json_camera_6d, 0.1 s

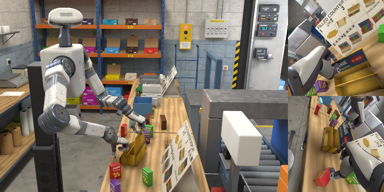R -136 320 1578, 5 93 37, 56 -34 76, 39, tips 15 9 115, 15 84 116, 6 44 74, -10 40 66, -21 39 60. L -23 226 1723, 10 96 28, -98 5 19, 0, tips 18 -38 111, 18 -54 117, 7 -44 64, -10 -43 56, -22 -41 51. Base. Camera 890, 1 -96 -29
{"right": {"position": [-0.136, 0.320, 1.578], "rotation": [-0.828, -0.169, 0.536, 0.559, -0.337, 0.757], "gripper": 0.039, "thumb": [0.015, 0.009, 0.115], "index": [0.015, 0.084, 0.116], "middle": [0.006, 0.044, 0.074], "ring": [-0.010, 0.040, 0.066], "little": [-0.021, 0.039, 0.060]}, "left": {"position": [-0.023, 0.226, 1.723], "rotation": [-0.167, 0.290, -0.942, -0.980, 0.052, 0.190], "gripper": 0.000, "thumb": [0.018, -0.038, 0.111], "index": [0.018, -0.054, 0.117], "middle": [0.007, -0.044, 0.064], "ring": [-0.010, -0.043, 0.056], "little": [-0.022, -0.041, 0.051]}, "base": [0.000, 0.000, 0.000]}

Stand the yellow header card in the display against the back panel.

{"right": {"position": [-0.135, 0.320, 1.578], "rotation": [-0.828, -0.169, 0.535, 0.559, -0.337, 0.758], "gripper": 0.039, "thumb": [0.015, 0.009, 0.115], "index": [0.015, 0.084, 0.116], "middle": [0.006, 0.044, 0.075], "ring": [-0.010, 0.040, 0.066], "little": [-0.022, 0.039, 0.060]}, "left": {"position": [-0.023, 0.229, 1.725], "rotation": [-0.167, 0.292, -0.942, -0.981, 0.049, 0.189], "gripper": 0.060, "thumb": [0.015, 0.011, 0.123], "index": [0.015, -0.098, 0.126], "middle": [0.007, -0.043, 0.071], "ring": [-0.010, -0.041, 0.062], "little": [-0.022, -0.040, 0.055]}, "base": [0.000, 0.000, 0.000]}
